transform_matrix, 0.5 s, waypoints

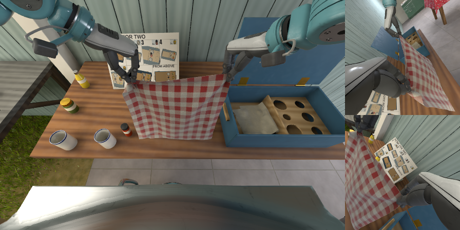R 405 -161 368, 0 0 -100, 91 42 0, 0, tips 15 48 124, 23 53 127, 3 46 125. L 407 120 368, 0 0 -100, -34 94 0, 0, tips 17 -40 125, 22 -52 126, 5 -38 120. Base. Head 0 57. Camera 112 0 627, 54 0 -84, 0 -100 0
right matrix: -0.418 0.908 0.001 0.405 0.908 0.418 0.003 -0.161 0.002 0.002 -1.000 0.368; gripper: 0.000; thumb: 0.015 0.048 0.124; index: 0.023 0.053 0.127; middle: 0.003 0.046 0.125
left matrix: -0.940 -0.341 0.000 0.407 -0.341 0.940 0.002 0.120 -0.001 0.002 -1.000 0.368; gripper: 0.000; thumb: 0.017 -0.040 0.125; index: 0.022 -0.052 0.126; middle: 0.005 -0.038 0.120
base: 0.000 0.000 0.000
head: -0.001 1.001

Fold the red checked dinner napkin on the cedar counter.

right matrix: -0.324 0.946 0.005 0.500 0.946 0.324 0.002 -0.162 0.001 0.005 -1.000 0.297; gripper: 0.001; thumb: 0.019 0.080 0.107; index: 0.018 0.027 0.114; middle: 0.005 0.037 0.119
left matrix: -0.940 -0.340 0.000 0.502 -0.340 0.940 0.002 0.120 -0.001 0.002 -1.000 0.298; thumb: 0.019 -0.072 0.108; index: 0.018 -0.029 0.114; middle: 0.005 -0.036 0.120
head: -0.003 0.998
